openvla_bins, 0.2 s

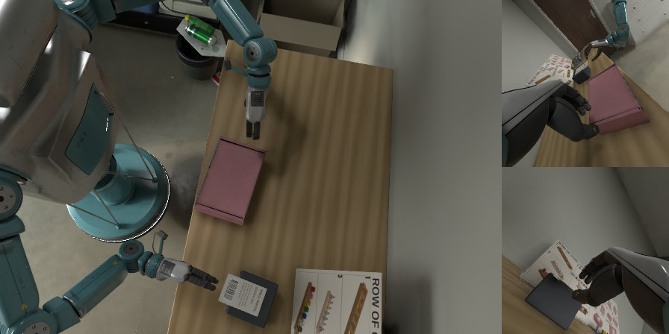R -111 308 974, 80 46 38, 48 -12 -87, 24, tips 15 27 125, 21 66 126, 4 66 125. L 0 -116 1054, -7 43 90, -5 -90 43, 31, tips 15 -24 124, 21 -69 125, 4 -70 126. Base. Camera 1919, 8 -30 -95

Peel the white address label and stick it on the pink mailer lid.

136 131 130 129 129 128 64 128 128 128 128 128 128 128 128 128 128 128 128 128 128 128 83 128 128 128 128 128 128 128 128 128 128 128 128
